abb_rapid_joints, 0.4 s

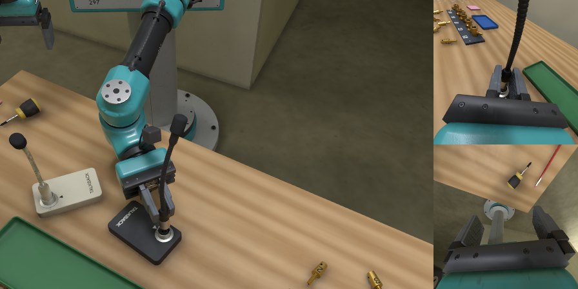R joints -10 32 101 -25 53 26, 626 -233 994, 0 0 -100, 0 -100 0, 94. L joints -16 86 22 75 -41 94, 978 35 890, 91 35 -21, 36 -93 -1, 18. Camera 1402 61 1557, -64 10 -76, 9 99 4
T_ROB_R: MoveAbsJ [-9.6,32.4,100.9,-25.0,53.0,25.9], vmax, fine, tool0;
T_ROB_R: g_MoveTo 94.0;
T_ROB_L: MoveAbsJ [-15.6,86.5,22.2,74.8,-41.2,94.1], vmax, fine, tool0;
T_ROB_L: g_MoveTo 18.0;

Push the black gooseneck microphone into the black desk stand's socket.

T_ROB_L: MoveAbsJ [-15.4,87.9,20.6,74.4,-41.6,94.9], vmax, fine, tool0;
T_ROB_L: g_MoveTo 0.3;
